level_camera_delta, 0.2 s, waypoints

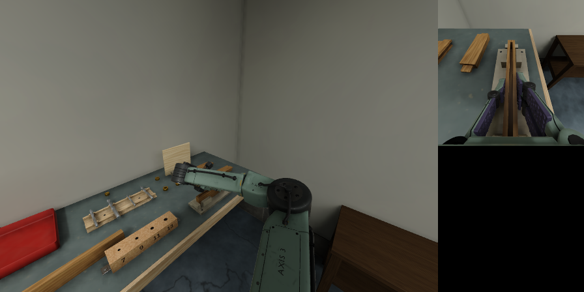R -7 458 628, 52 62 58, 74 0 -67, 19. Base. Camera 1370, 0 37 93, 100 0 0

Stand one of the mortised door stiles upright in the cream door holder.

R500501500500500500516 B500500500
